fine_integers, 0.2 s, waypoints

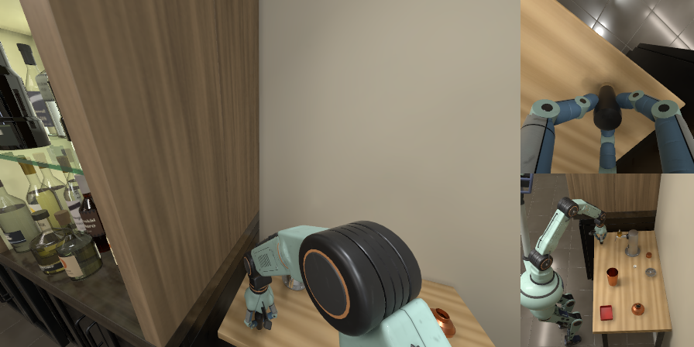R 456 200 60, 0 0 -100, 27 96 0, 24, tips 0 -20 145, 18 10 145, -16 10 145. Camera 67 207 727, 94 -3 -34, -3 -100 0
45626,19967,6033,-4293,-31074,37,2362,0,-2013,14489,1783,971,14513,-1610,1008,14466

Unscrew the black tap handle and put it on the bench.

45629,19967,6027,-4294,-31076,37,884,0,-713,13839,233,121,13663,-110,-42,13516
